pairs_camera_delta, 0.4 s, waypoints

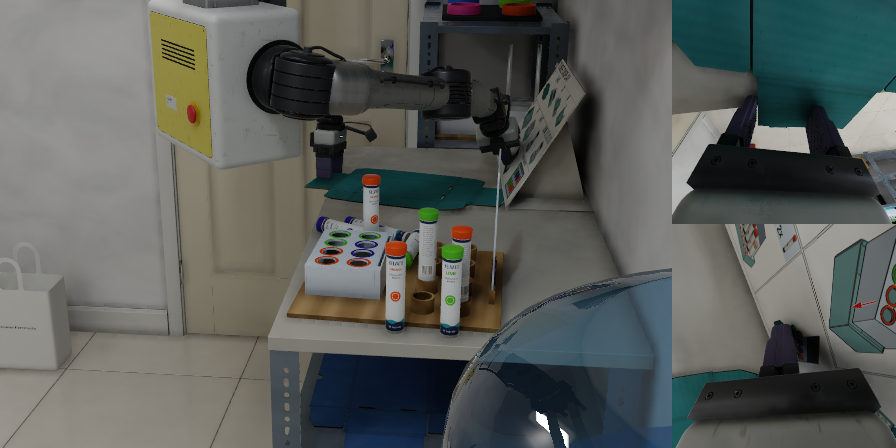R 415 -165 2269, 38 62 68, 92 -16 -37, 0. L -16 -132 2301, -3 97 24, -34 21 -91, 62. Base. Camera 1528, 0 -94 -34

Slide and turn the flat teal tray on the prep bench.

R: position x=+10 y=+7 z=-7 rotation rx=-0.3 ry=+0.7 rz=-0.5 grip=+3 | L: position x=-4 y=+11 z=-12 rotation rx=-2.0 ry=-1.1 rz=+0.5 grip=-2 | base forward=+0 left=+0 turn_left=+0.0
